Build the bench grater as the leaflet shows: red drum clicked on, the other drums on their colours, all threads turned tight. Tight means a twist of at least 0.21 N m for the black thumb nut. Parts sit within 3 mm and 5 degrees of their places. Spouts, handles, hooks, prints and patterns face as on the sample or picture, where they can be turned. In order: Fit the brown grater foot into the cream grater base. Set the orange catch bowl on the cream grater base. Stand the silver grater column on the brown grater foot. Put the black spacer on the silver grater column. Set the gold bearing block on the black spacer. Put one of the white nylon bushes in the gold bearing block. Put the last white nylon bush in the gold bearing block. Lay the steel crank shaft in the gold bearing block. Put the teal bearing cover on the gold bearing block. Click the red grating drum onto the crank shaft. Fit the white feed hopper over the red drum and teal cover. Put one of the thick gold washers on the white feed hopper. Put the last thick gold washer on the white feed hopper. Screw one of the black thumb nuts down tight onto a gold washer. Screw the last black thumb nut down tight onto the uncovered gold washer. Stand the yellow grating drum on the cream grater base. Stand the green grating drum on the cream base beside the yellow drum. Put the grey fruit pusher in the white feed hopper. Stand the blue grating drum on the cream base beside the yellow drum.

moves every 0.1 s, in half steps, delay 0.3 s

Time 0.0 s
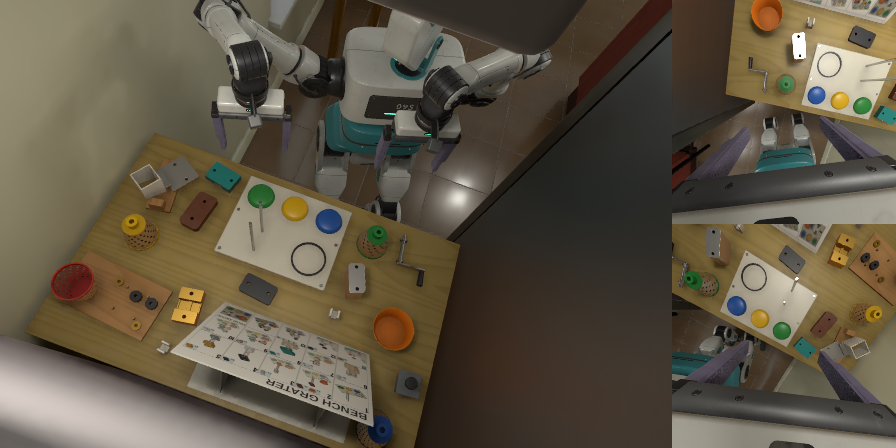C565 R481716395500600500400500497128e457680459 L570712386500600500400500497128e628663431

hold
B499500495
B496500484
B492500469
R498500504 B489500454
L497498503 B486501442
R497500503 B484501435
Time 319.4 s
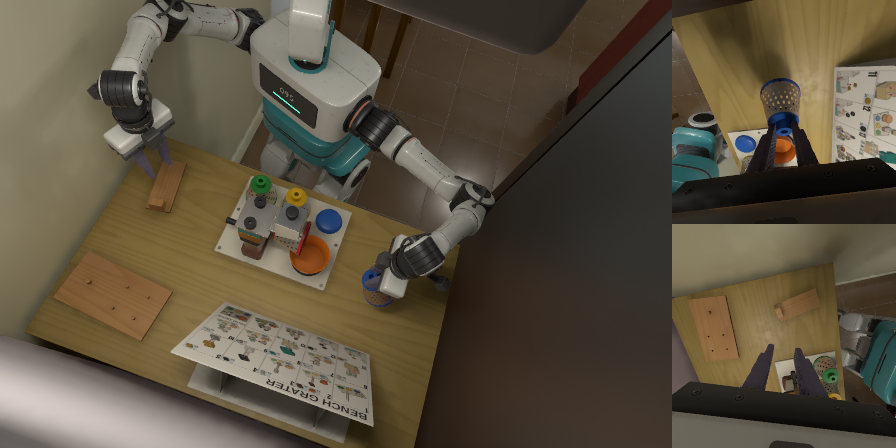C565 R427727383500600500563500578038e428683455 L554749331484597515462508408027e612719367

L456494609523556519500e493504493
L456500609523556523500e493512491
L457506606523554525500
L460516596521548523500
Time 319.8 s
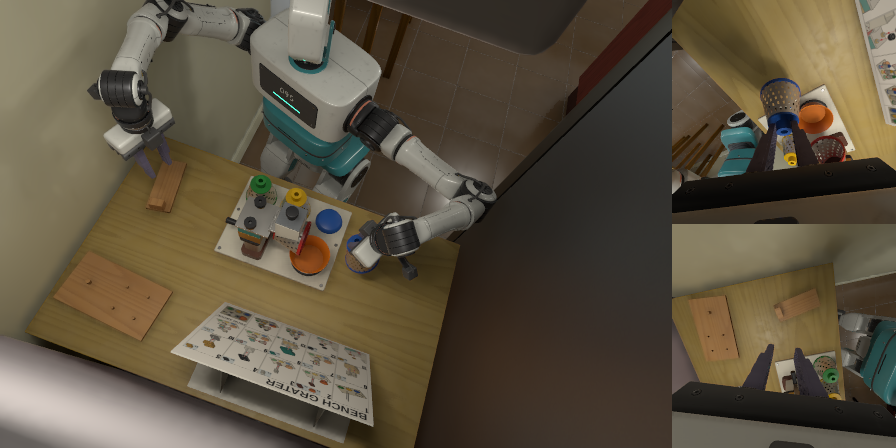C565 R427727383500600500563500578038e428683455 L545747353486593535427514433027e612716367

L464526583519540522500
L474534564514530518500
L481540541510518515500
L489536524507510509500
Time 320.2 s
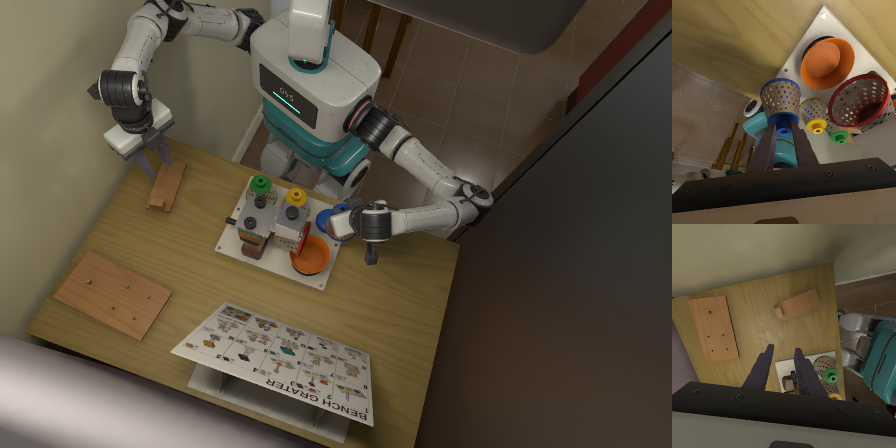C565 R427727383500600500563500578038e428683455 L537750375488584553406507468027e611718366

L495526511
L498516502
L498508498500500500500
L500504500
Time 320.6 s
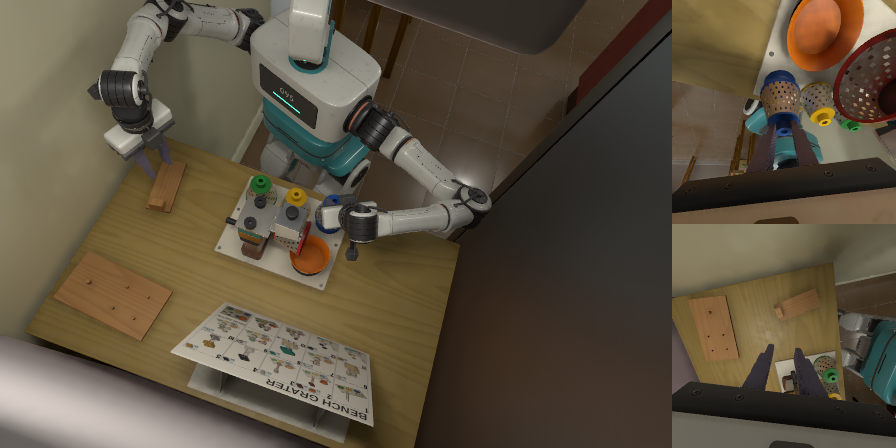C565 R427727383500600500563500578038e428683455 L533758383488579560402500481027e611721366

L500502500
hold
hold
L500502500
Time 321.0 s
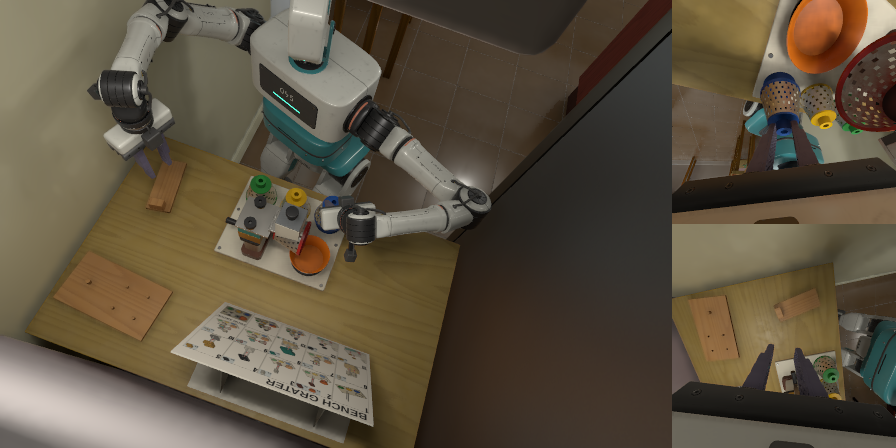C565 R427727383500600500563500578038e428683455 L533760383488579560402500481027e611722366

L500504500
L500510500
L502518500502502500500
L502522500
L500520498
L500518500
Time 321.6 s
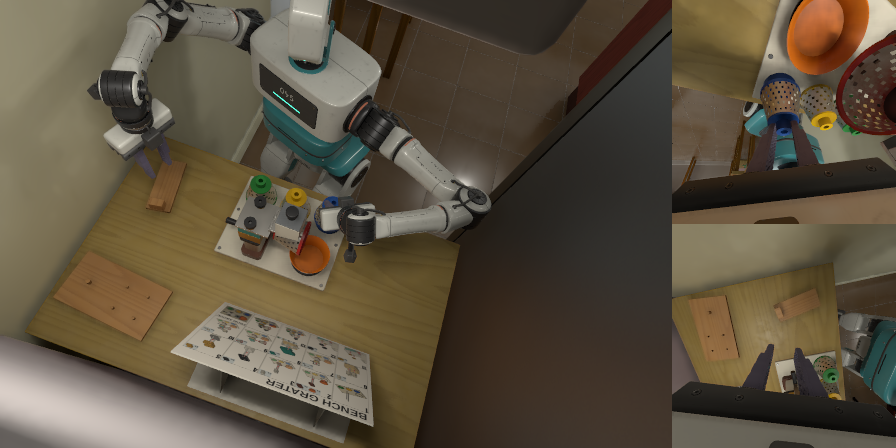C565 R427727383500600500563500578038e428683455 L533761383488579560402500481027e611722366

L500516500
L500512500
L500506500
hold
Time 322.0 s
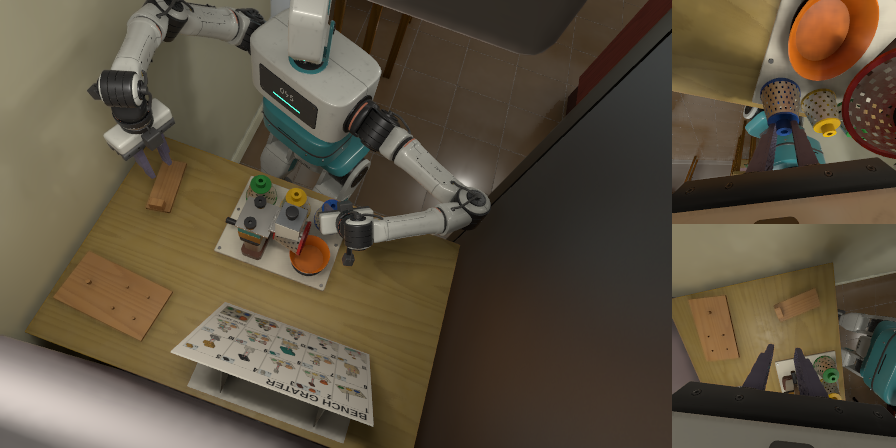C565 R427727383500600500563500578038e428683455 L533765383489578561402500482027e611723366

hold
hold
L500502500500500500511
hold
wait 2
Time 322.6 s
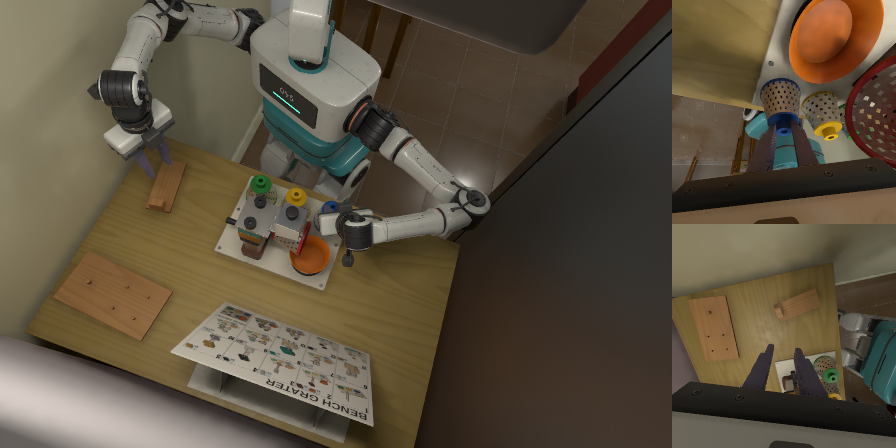C565 R427727383500600500563500578038e428683455 L533767383489578561402500482027e612724366

hold
hold
L500496500
L500490500
L500482500
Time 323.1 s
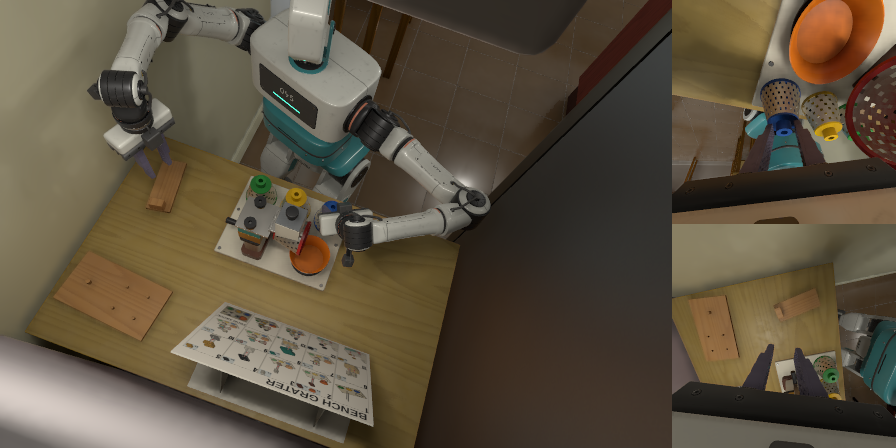C565 R427727383500600500563500578038e428683455 L533767383489578561402500482038e612724366

L500476500
L501466496
L505456491
L512448484
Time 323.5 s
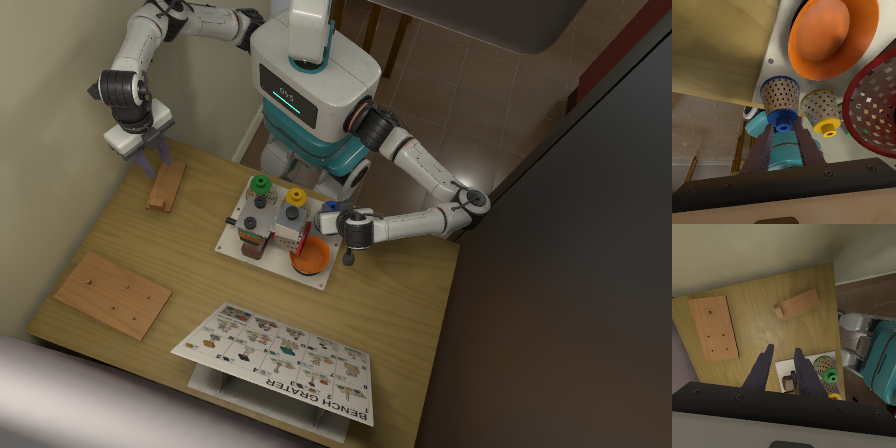C565 R427727383500600500563500578038e428683455 L533764383489578561402500482038e611723366

L517442478500500498540
L520446471500500498540
L520454471500500500540
L515468478500500500539
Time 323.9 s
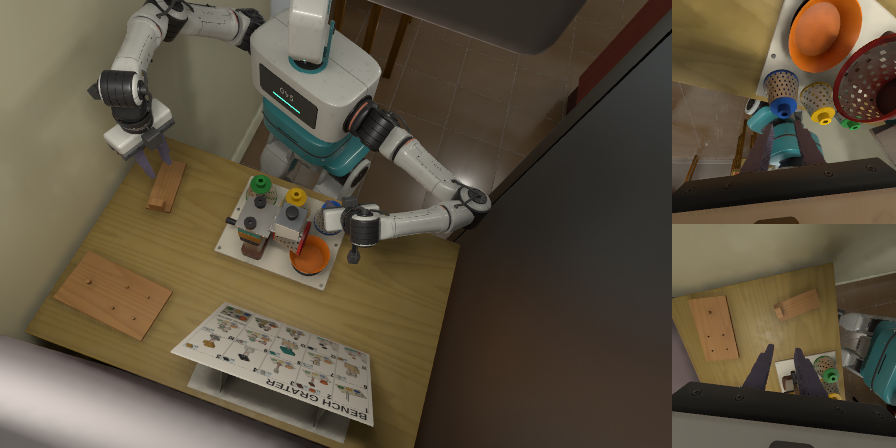C565 R427727383500600500563500578038e428683455 L535754380489579561402500482038e611721365

L510480487
L505490493
hold
hold
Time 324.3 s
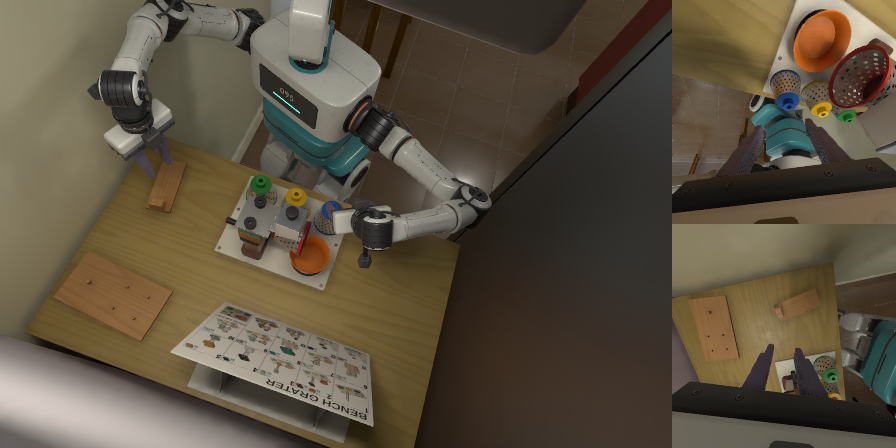C565 R427727383500600500563500578038e428683455 L539745375489579561402501481078e610719365

hold
hold
hold
hold
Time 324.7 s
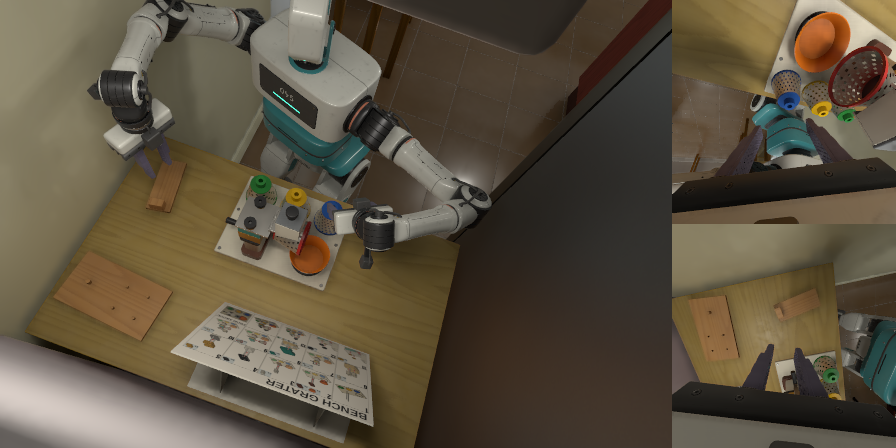C565 R427727383500600500563500578038e428683455 L540744374489579561402501481081e610719365

hold
hold
hold
hold
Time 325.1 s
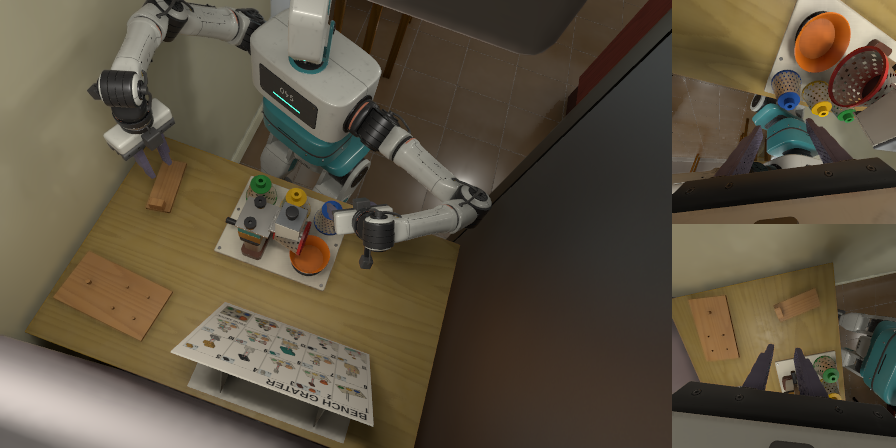C565 R427727383500600500563500578038e428683455 L540744374489579561402501481081e610719365

hold
hold
hold
hold
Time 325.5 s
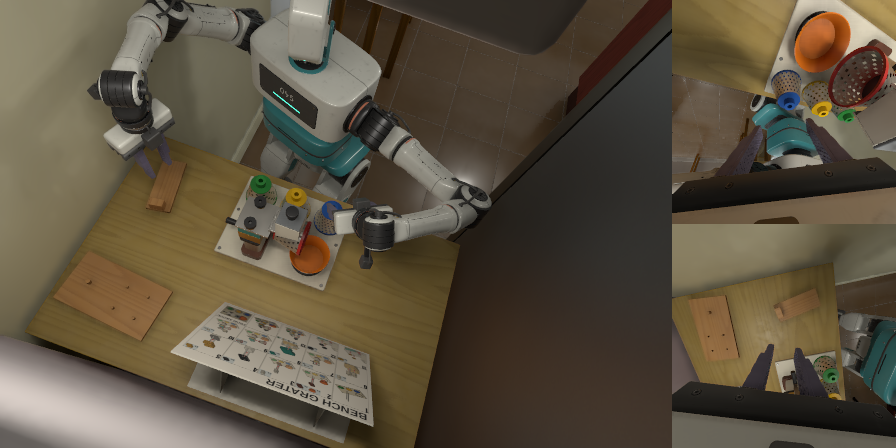C565 R427727383500600500563500578038e428683455 L540744374489579561402501481081e609719365

done
